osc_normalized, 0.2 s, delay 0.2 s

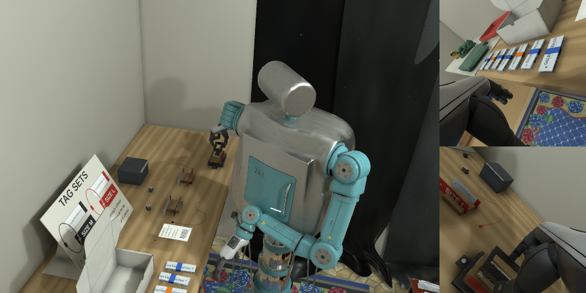R -255 -574 103, 0 0 -100, 57 -82 0, 26, tips 15 16 124, 15 69 125, 7 45 63. L 282 -33 39, 0 0 -100, -100 0 0, 96, tips 15 12 123, 21 -106 124, 4 -106 125. Base. Camera 1189 688 1254, -65 -56 -52, -67 74 4

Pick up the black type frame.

[-0.004, -0.001, -0.004, 0.001, -0.004, -0.003, 0.78, 0.000, 0.000, 0.000, 0.000, 0.000, 0.000, 0.000, 0.000, 0.000, 0.000, 0.000, 0.000, 0.000, 0.000, 0.000, -1.00, 0.000, 0.000, 0.000, 0.000, 0.000, 0.000, 0.000, 0.000, 0.000, 0.000, 0.000, 0.000]
